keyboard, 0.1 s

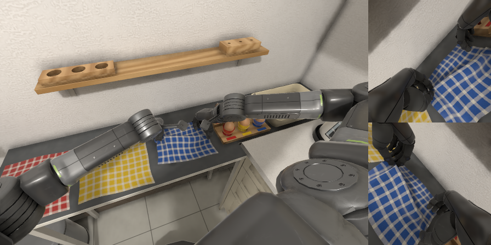R 75 522 451, 0 100 0, -61 0 79, 52, tips 14 13 124, 22 80 126, 3 80 126, -12 79 122, -27 82 109. L -96 514 401, 0 100 0, 7 0 -100, 0, tips 17 -52 119, 21 -65 125, 4 -58 125, -13 -58 122, -27 -60 109. Base. Head -34 46. Camera 574, 0 72 69, 100 0 0

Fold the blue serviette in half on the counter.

R> f2 s1 x2
